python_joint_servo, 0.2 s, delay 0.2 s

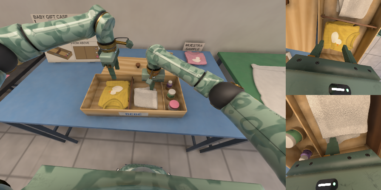R joints 77 6 -69 70 103 -121 -81, 554 -20 38, -1 0 -100, 0 100 0, 0. L joints 102 34 -89 90 -125 112 110, 550 167 148, 1 -1 -100, -100 1 -1, 60. Torso joints 261. Base. Head 4 54. Camera 172 5 486, 59 4 -81, 7 -100 0
right.servo_j([1.339, 0.108, -1.196, 1.225, 1.794, -2.114, -1.418])
right.gripper.move(0.000)
left.servo_j([1.787, 0.590, -1.553, 1.568, -2.185, 1.946, 1.911])
left.gripper.move(0.060)
torso.move(0.261)
base.move(0.000, 0.000, 0.000)
head.move(0.069, 0.941)

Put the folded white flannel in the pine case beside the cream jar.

right.servo_j([1.336, 0.119, -1.197, 1.238, 1.798, -2.116, -1.414])
head.move(0.067, 0.941)
